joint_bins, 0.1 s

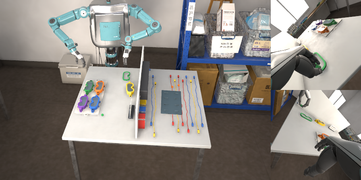R joints 11 76 -37 118 70 -35 -12, 361 -302 103, 0 0 -100, 70 71 0, 78, tips 15 0 125, 22 93 126, 4 93 126. L joints 79 41 -119 127 15 -66 95, 368 124 92, -1 0 -100, -96 29 1, 12, tips 16 -33 124, 21 -60 126, 4 -60 126. Torso joints 388. Base. Camera 2650 -75 1483, -79 10 -60, 12 99 1

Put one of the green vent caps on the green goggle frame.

128 128 128 128 127 127 129 206 128 128 128 128 128 128 128 128 128 128 128 128 128 128 128 128 0 128 128 128 128 128 128 128 128 128 128 121 124 117
